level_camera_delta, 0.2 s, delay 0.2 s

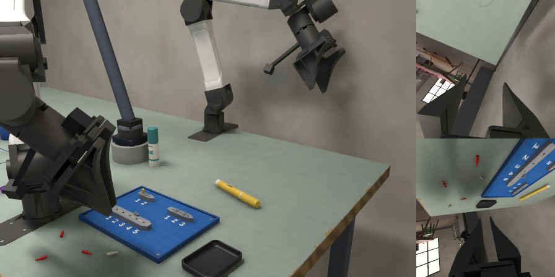R -146 264 481, 76 65 1, 8 -11 99, 18. L 277 192 965, 37 73 -58, 63 26 73, 75. Camera 361, 0 32 95, 100 0 0

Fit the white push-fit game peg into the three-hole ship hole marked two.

R494527508489472513500
